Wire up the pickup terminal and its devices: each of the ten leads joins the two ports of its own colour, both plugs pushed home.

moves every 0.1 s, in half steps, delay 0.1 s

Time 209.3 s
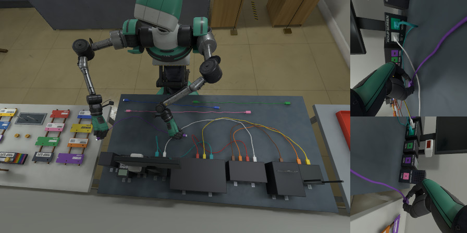C565 R372710318451572451571500429004t515533624i516560626m506545563r490543557l478542551e351657435 L493731324569572492511500599003t515465624i516440625m507456571r490460563l479460557e533658384

Lm500500497r500500497l500500498
hold
L502496500m500500497r500499497l500499498
L502488500
L500476502m500500497l500499498
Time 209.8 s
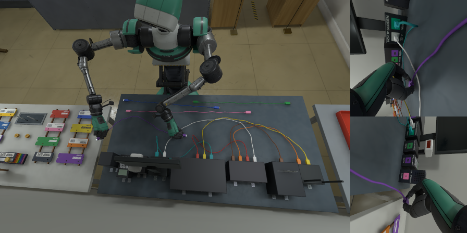C565 R372710318451572451571500429004t515533624i516560626m506545563r490543557l478542551e351657435 L493730324569572492511500599003t515465624i516440625m507456567r490459559l479460554e533658384

L500462502500502500500m500500497r499499498l500499498
R504498501500498500500 L500452500500504500500
R508498499500496500500 L501448496500508500500
R515498496500492500500 L497454493500516500500m500499499r500499499l500499499
R523498496500490500500 L495464491500524500500
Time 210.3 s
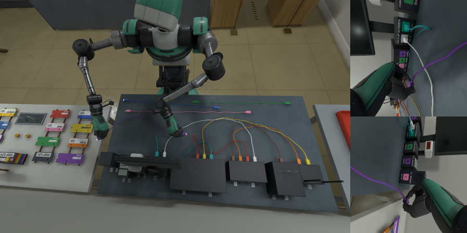C565 R373710318452572450572500431004t515533624i516560626m506545563r490543557l478542551e351657435 L492720323569572489516500599003t515465624i516440625m507456563r490458556l478459552e536653384

R530498493500486500500 L496474489500530500500e531478509
R534498491500484500500 L496480487500534500500e535476512
R534498491500482500500 L496482485500536500500
R535498494500482500500 L496484485500538500500
R535498494500482500500 L496486485500538500500
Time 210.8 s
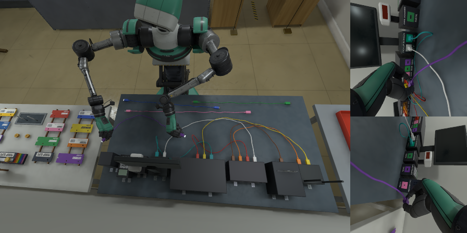C565 R381710316459572444581500441004t515533624i516560626m506545563r490543557l478542551e352656432 L491714319563572470543500590003t515465624i516440625m507455563r490458556l478458551e544648387

R536498492500482500500 L496488485500538500500
R536498492500482500500 L496490485500538500500
R536498492500482498500 L499492484500538502500e540494517
R536500492500482498500 L499494484500538502500e536494516
R536498492498482500500 L497494483498538500500
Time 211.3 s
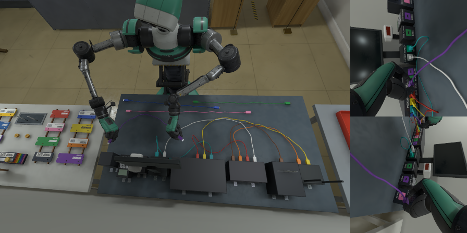C565 R391710313469572438589500455004t515533624i516560626m506545563r490543557l478542551e354656429 L489712315549572451571500570003t515465624i516440625m507455563r490458556l478458551e554646390

R536500492500482500500 L497498483500538500500
R534498491500482500500 L499496482500536500500
R536498492500482500500 L499498484500536500500
R535498494500482500500 L499498484500538500500
R536498492500482500500e511508484 L499496484500538502500e508486511
